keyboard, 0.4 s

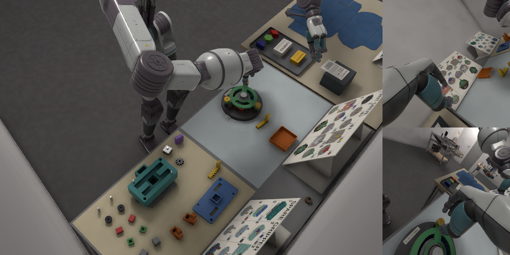R 293 1295 1145, 1 100 2, 43 -2 90, 34, tips 22 31 153, 34 85 155, 9 85 154. L 580 1200 1186, 17 83 -53, -11 55 83, 18, tips 22 -31 153, 23 -85 155, 9 -54 92. Base. Camera 2249, 2 83 56, 100 -3 0

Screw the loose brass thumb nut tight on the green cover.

R> a2 f2 q3
